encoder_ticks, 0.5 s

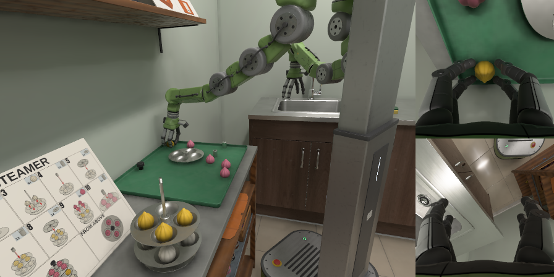R joints 24 -33 92 59 105 165 -9, 410 -343 212, 0 0 -100, 0 100 0, 126, tips 18 -74 147, 18 74 147, -18 74 147, -18 -74 147. L joints 14 49 -1 34 152 84 83, 684 359 26, 18 10 -98, -50 87 0, 33, tips 19 25 147, 18 -25 146, -18 -25 147, -18 25 147. Torso joints 761. Base. Camera -441 983 490, 74 -58 -33, -63 -78 -5
2321,1678,3093,2720,3241,3925,1944,126,18,-74,147,18,74,147,-18,74,147,-18,-74,147,2204,2603,2040,2436,3781,3000,2992,33,19,25,147,18,-25,146,-18,-25,147,-18,25,147,761,0,0,2048

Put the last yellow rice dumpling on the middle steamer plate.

2321,1679,3093,2719,3241,3925,1944,126,18,-74,147,18,74,147,-18,74,147,-18,-74,147,2204,2603,2040,2435,3781,3000,2992,3,19,13,146,18,-11,146,-18,-15,146,-18,14,146,761,0,0,2048
